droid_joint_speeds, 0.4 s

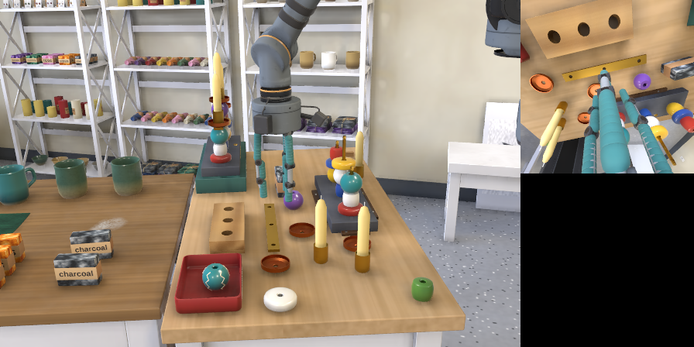R joints -17 -3 66 80 -11 40 -71, 618 190 87, -1 -1 -100, 99 -17 -1, 53. Torso joints 873. Base. Camera -155 914 519, 71 -61 -35, -66 -75 -3

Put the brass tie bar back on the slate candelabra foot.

[-0.02, 0.00, 0.23, -0.26, -0.01, 0.04, 0.01, 0.59, 0.000, 0.000, 0.000, 0.000]
